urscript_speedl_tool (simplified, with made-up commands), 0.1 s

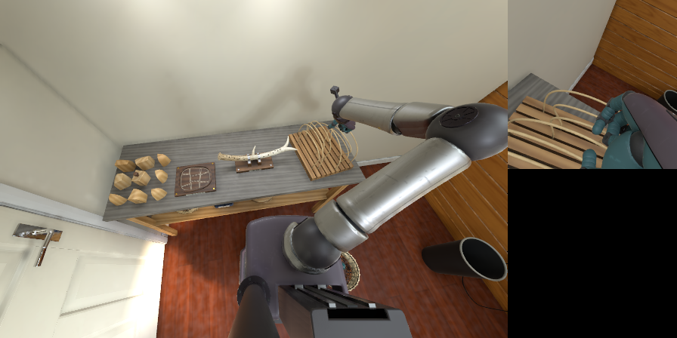R 398 616 588, -14 96 25, 97 7 24, 10, tips 17 28 106, 18 64 108, 6 43 74, -10 40 66, -21 39 60. Base. Head 0 60. Camera 864, 0 87 50, 100 0 0

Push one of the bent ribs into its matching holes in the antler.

speedl(in_tool([0.016, 0.075, 0.074, -0.05, -0.08, -0.11]), a=5)
rq_move(236)
set_thumb([0.001, -0.011, 0.028])
set_index([-0.018, 0.082, 0.046])
set_middle([0.000, 0.009, 0.028])
set_ring([0.000, 0.010, 0.020])
set_little([0.000, -0.010, 0.020])
set_base([0.000, 0.000, 0.00])
set_head([0.00, 0.00])
